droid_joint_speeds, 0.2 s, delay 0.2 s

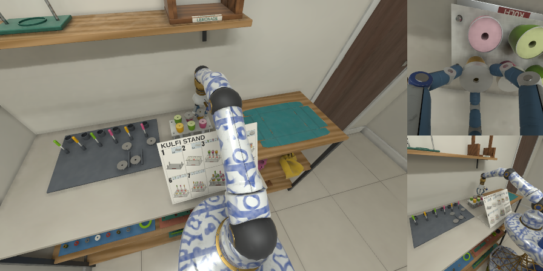R joints 3 57 2 53 0 62 -72, 711 -16 125, 13 2 -99, 34 94 6, 47, tips 0 -31 146, 29 17 146, -27 16 146. Torso joints 594. Base. Head -14 50. Camera 15 133 764, 62 -15 -77, -23 -97 0

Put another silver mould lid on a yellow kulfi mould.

[-0.07, 0.60, -0.04, -1.17, -0.04, 0.89, 0.04, 0.77, 0.000, 0.000, 0.000, 0.000, 0.000, 0.000, 0.000, 0.000, 0.000, 0.000, 0.000, 0.000, 0.00, 0.00, 0.00]
